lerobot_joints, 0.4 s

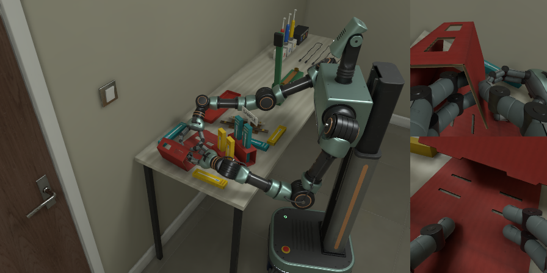R joints 56 -9 34 49 -76 1, 693 48 21, 14 81 -57, 99 -8 13, 50, tips 0 -34 145, 12 33 146, -12 34 146. L joints 13 11 99 -119 46 -105, 659 161 87, 80 -58 -18, -43 -75 50, 0, tips 0 7 144, 12 -11 147, -12 -5 145. Torso joints 637. Base. Camera 390 1373 1130, 13 -78 -61, -99 -17 0
{"right_j1.pos": 55.8, "right_j2.pos": -9.1, "right_j3.pos": 33.8, "right_j4.pos": 49.2, "right_j5.pos": -75.8, "right_j6.pos": 1.0, "right_grip.pos": 40, "right_thumb_x.pos": 0.0, "right_thumb_y.pos": -34.0, "right_thumb_z.pos": 145.3, "right_index_x.pos": 11.5, "right_index_y.pos": 32.9, "right_index_z.pos": 146.3, "right_middle_x.pos": -11.5, "right_middle_y.pos": 33.5, "right_middle_z.pos": 146.4, "left_j1.pos": 12.9, "left_j2.pos": 11.2, "left_j3.pos": 99.3, "left_j4.pos": -118.8, "left_j5.pos": 46.3, "left_j6.pos": -105.2, "left_grip.pos": 0, "left_thumb_x.pos": 0.0, "left_thumb_y.pos": 6.8, "left_thumb_z.pos": 144.1, "left_index_x.pos": 11.5, "left_index_y.pos": -11.0, "left_index_z.pos": 147.2, "left_middle_x.pos": -11.5, "left_middle_y.pos": -4.6, "left_middle_z.pos": 145.5, "t1.pos": 637.5, "forward.pos": 0.0, "left.pos": 0.0, "turn_left.pos": 0.0}

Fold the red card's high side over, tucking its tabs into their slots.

{"right_j1.pos": 56.1, "right_j2.pos": -9.2, "right_j3.pos": 31.4, "right_j4.pos": 48.6, "right_j5.pos": -74.3, "right_j6.pos": 0.0, "right_grip.pos": 39, "right_thumb_x.pos": 0.0, "right_thumb_y.pos": -32.3, "right_thumb_z.pos": 146.3, "right_index_x.pos": 11.5, "right_index_y.pos": 32.7, "right_index_z.pos": 146.4, "right_middle_x.pos": -11.5, "right_middle_y.pos": 33.1, "right_middle_z.pos": 145.8, "left_j1.pos": 10.0, "left_j2.pos": 6.6, "left_j3.pos": 101.1, "left_j4.pos": -129.7, "left_j5.pos": 43.6, "left_j6.pos": -130.4, "left_grip.pos": 0, "left_thumb_x.pos": 0.0, "left_thumb_y.pos": -12.2, "left_thumb_z.pos": 134.1, "left_index_x.pos": 11.5, "left_index_y.pos": 15.0, "left_index_z.pos": 133.2, "left_middle_x.pos": -11.5, "left_middle_y.pos": 7.4, "left_middle_z.pos": 139.5, "t1.pos": 636.7, "forward.pos": 0.0, "left.pos": 0.1, "turn_left.pos": 0.0}
